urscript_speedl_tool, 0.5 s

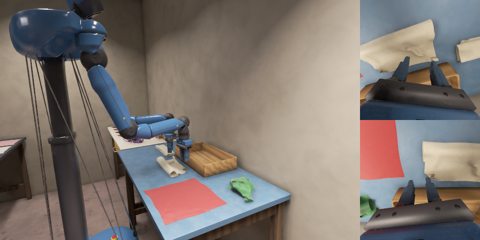R 11 437 1157, 0 100 1, -58 0 81, 30. L -86 445 1363, 0 100 0, 9 0 100, 53. Base. Camera 541, -1 17 99, 100 4 0

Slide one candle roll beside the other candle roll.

speedl(in_tool([0.076, -0.049, 0.003, -0.18, -0.11, -0.41]), a=5) # right
rq_move(172) # right
speedl(in_tool([0.013, -0.067, 0.001, 0.01, 0.00, 0.70]), a=5) # left
rq_move(96) # left
set_base([0.000, 0.000, 0.000])
